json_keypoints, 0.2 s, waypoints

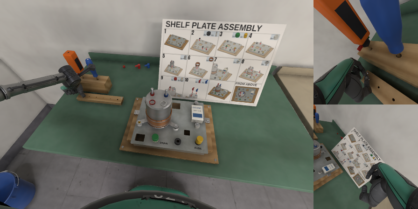R 428 -331 411, 0 0 -100, 94 34 0, 10, tips 18 29 107, 17 65 108, 6 44 74, -10 40 66, -22 39 59. L 527 491 29, 0 0 -100, -50 -87 0, 4, tips 18 -32 107, 19 -59 108, 7 -43 68, -10 -41 60, -22 -41 54. Base. Head 8 48. Camera 105 11 557, 61 9 -78, 14 -99 -1
{"right": {"points": [428.4, -331.1, 530.7, 414.2, -335.9, 410.6, 442.7, -325.5, 410.7], "thumb": [17.6, 29.0, 106.6], "index": [17.5, 65.3, 108.3], "middle": [6.3, 43.5, 74.0], "ring": [-10.0, 40.0, 65.9], "little": [-21.7, 39.1, 59.1]}, "left": {"points": [526.8, 490.4, 148.7, 521.0, 480.6, 28.6, 532.9, 501.1, 28.7], "thumb": [18.2, -32.4, 106.6], "index": [18.8, -58.7, 108.3], "middle": [6.5, -43.4, 68.0], "ring": [-9.6, -40.8, 60.4], "little": [-21.5, -40.6, 54.4]}, "base": [0.0, 0.0, 0.000], "head": [0.142, 0.839]}

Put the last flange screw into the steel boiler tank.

{"right": {"points": [428.0, -331.4, 530.8, 413.9, -336.2, 410.8, 442.5, -325.7, 410.8], "thumb": [17.7, 28.6, 106.6], "index": [17.5, 64.6, 108.2], "middle": [6.3, 43.7, 73.8], "ring": [-10.1, 39.8, 65.5], "little": [-21.2, 39.7, 58.6]}, "left": {"points": [524.6, 484.8, 162.9, 519.6, 476.6, 42.9, 529.8, 493.9, 43.0], "thumb": [18.2, -34.2, 104.8], "index": [19.3, -54.3, 106.3], "middle": [6.5, -43.4, 68.2], "ring": [-9.7, -41.0, 60.3], "little": [-21.1, -40.1, 54.6]}, "base": [0.0, -0.1, 0.000]}
